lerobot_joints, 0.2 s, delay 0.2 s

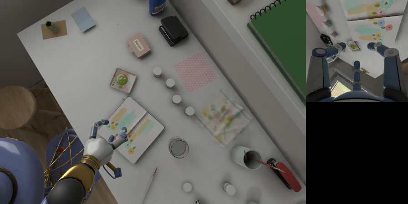R joints 123 46 71 124 -44 20 -138, 347 -365 161, 57 -10 -82, -25 93 -28, 61, tips 0 -39 147, 33 19 147, -33 19 147. Torso joints 504. Camera 405 -499 759, 12 3 -99, 20 -98 0
{"j1.pos": 123.1, "j2.pos": 46.0, "j3.pos": 71.0, "j4.pos": 124.2, "j5.pos": -44.0, "j6.pos": 19.9, "j7.pos": -138.0, "grip.pos": 43, "thumb_x.pos": 0.0, "thumb_y.pos": -39.0, "thumb_z.pos": 146.6, "index_x.pos": 32.7, "index_y.pos": 19.0, "index_z.pos": 147.1, "middle_x.pos": -32.9, "middle_y.pos": 19.1, "middle_z.pos": 146.8, "t1.pos": 503.7}

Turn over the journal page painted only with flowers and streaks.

{"j1.pos": 132.5, "j2.pos": 46.2, "j3.pos": 82.1, "j4.pos": 123.2, "j5.pos": -39.5, "j6.pos": 28.7, "j7.pos": -141.7, "grip.pos": 70, "thumb_x.pos": 0.0, "thumb_y.pos": -57.8, "thumb_z.pos": 146.6, "index_x.pos": 49.8, "index_y.pos": 29.4, "index_z.pos": 147.2, "middle_x.pos": -50.0, "middle_y.pos": 28.6, "middle_z.pos": 146.9, "t1.pos": 503.7}
